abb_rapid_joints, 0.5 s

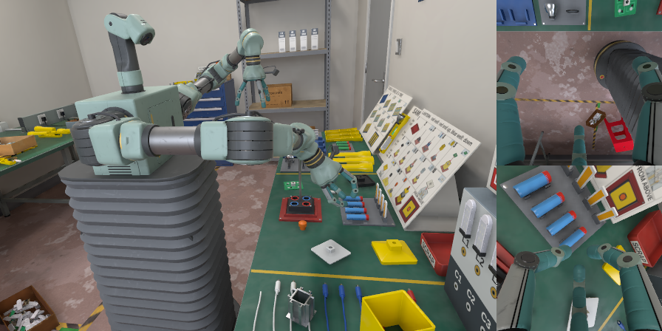R joints 92 10 -107 89 -145 74 -46, 630 30 91, 57 11 -81, 41 -90 16, 25, tips 0 -21 146, 18 10 147, -17 10 147. L joints 150 82 -115 116 -136 159 -92, 304 450 315, 0 0 -100, 50 -87 0, 142, tips 0 82 147, 71 -41 147, -71 -41 147. Torso joints 314. Base. Camera 527 -807 532, -20 91 -37, 98 19 -8
T_ROB_R: MoveAbsJ [92.1,10.2,-107.0,88.7,-145.3,74.1,-46.0], vmax, fine, tool0;
T_ROB_R: g_MoveTo 24.6;
T_ROB_R: Set_thumb [0.0,-20.5,146.5];
T_ROB_R: Set_index [17.5,10.1,146.6];
T_ROB_R: Set_middle [-17.4,10.0,146.6];
T_ROB_L: MoveAbsJ [150.0,82.2,-115.4,116.2,-136.3,158.5,-91.5], vmax, fine, tool0;
T_ROB_L: g_MoveTo 142.1;
T_ROB_L: Set_thumb [0.0,82.0,146.6];
T_ROB_L: Set_index [71.1,-41.0,146.5];
T_ROB_L: Set_middle [-71.1,-41.0,146.5];
Set_torso [313.5];
Set_base [0.0,0.0,0.0];

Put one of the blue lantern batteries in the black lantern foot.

T_ROB_R: MoveAbsJ [85.7,6.3,-107.3,76.2,-145.2,67.4,-49.0], vmax, fine, tool0;
T_ROB_R: g_MoveTo 24.0;
T_ROB_R: Set_thumb [0.0,-20.9,146.5];
T_ROB_R: Set_index [17.3,9.9,146.5];
T_ROB_R: Set_middle [-17.3,9.9,146.5];
Set_base [0.2,0.1,0.0];
